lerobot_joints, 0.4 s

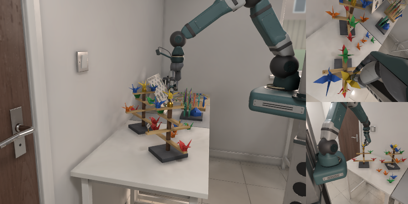R joints -36 25 103 53 102, 448 313 304, -25 54 -80, 30 -74 -60, 0, tips 16 39 124, 16 57 125, 7 44 69. Torso joints 715. Base. Camera -158 1197 506, 61 -76 -23, -77 -64 3
{"j1.pos": -35.5, "j2.pos": 25.2, "j3.pos": 103.0, "j4.pos": 52.9, "j5.pos": 102.3, "grip.pos": 0, "thumb_x.pos": 15.7, "thumb_y.pos": 38.8, "thumb_z.pos": 123.9, "index_x.pos": 16.0, "index_y.pos": 56.7, "index_z.pos": 125.2, "middle_x.pos": 6.7, "middle_y.pos": 43.7, "middle_z.pos": 69.2, "t1.pos": 715.5, "forward.pos": 0.0, "left.pos": 0.0, "turn_left.pos": 0.0}

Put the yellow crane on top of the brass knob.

{"j1.pos": -35.7, "j2.pos": 26.4, "j3.pos": 103.7, "j4.pos": 51.0, "j5.pos": 101.6, "grip.pos": 0, "thumb_x.pos": 15.5, "thumb_y.pos": 41.2, "thumb_z.pos": 123.0, "index_x.pos": 16.9, "index_y.pos": 53.9, "index_z.pos": 123.9, "middle_x.pos": 6.7, "middle_y.pos": 43.6, "middle_z.pos": 69.0, "t1.pos": 715.5, "forward.pos": 0.0, "left.pos": 0.0, "turn_left.pos": 0.0}
